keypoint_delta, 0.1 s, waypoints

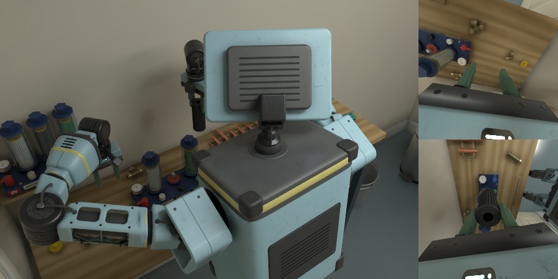R -58 829 1107, 0 100 -1, 74 0 -68, 46. L -349 925 849, -1 100 0, -83 -1 -56, 52. Base. Camera 1190, -1 67 75, 100 2 0

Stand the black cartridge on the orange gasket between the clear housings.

R433507465505500494490501508 L500501500500500501500500499 B500500500
